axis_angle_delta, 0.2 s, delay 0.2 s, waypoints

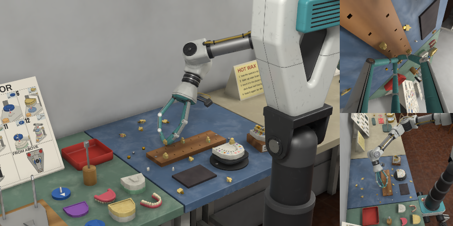R 552 -23 40, -23 62 -75, -29 69 66, 1, tips 0 1 196, 10 4 199, -9 1 198. Base. Camera -753 878 869, 74 -52 -42, -58 -82 -1

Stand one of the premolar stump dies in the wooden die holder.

position: -0.1 0.1 0.1; rotation: 0.77 0.63 0.10 1.6; gripper: 0.0; thumb: 0.0 0.2 -0.1; index: -1.0 -0.5 -0.4; middle: 0.9 -0.1 -0.3
base: 0.0 0.0 0.0
